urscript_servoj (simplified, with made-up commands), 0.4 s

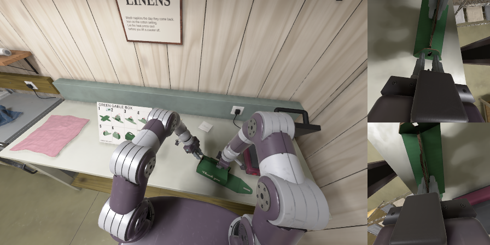R joints -4 23 43 100 33 14 -99, 396 -138 128, 5 13 -99, 95 -32 0, 8. L joints -11 40 42 69 52 49 -140, 437 -16 133, -19 -56 -80, -94 33 0, 22. Torso joints 926. Base. Camera 21 13 875, 67 11 -74, 16 -99 0
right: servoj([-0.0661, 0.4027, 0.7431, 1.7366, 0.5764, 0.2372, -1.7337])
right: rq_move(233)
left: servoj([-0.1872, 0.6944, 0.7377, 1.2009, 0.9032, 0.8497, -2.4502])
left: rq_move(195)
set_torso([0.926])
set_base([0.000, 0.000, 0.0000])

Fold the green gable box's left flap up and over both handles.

right: servoj([-0.0690, 0.4152, 0.7383, 1.7380, 0.5659, 0.2319, -1.7218])
right: rq_move(240)
left: servoj([-0.1898, 0.6937, 0.7388, 1.2007, 0.9079, 0.8516, -2.4519])
set_base([0.000, 0.000, 0.0003])
